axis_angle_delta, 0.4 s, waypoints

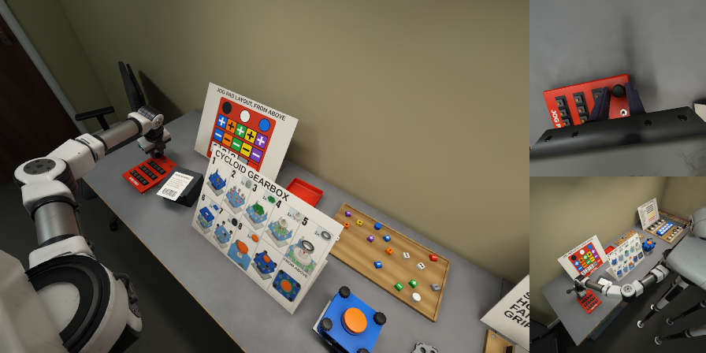R 634 575 43, 0 33 -94, 100 1 1, 28. Base. Camera 341 -230 727, 53 42 -74, 64 -77 2

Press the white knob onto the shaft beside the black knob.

position: 0.1 -0.4 3.2; rotation: -0.02 0.14 -0.99 0.5
base: 0.0 0.0 0.0
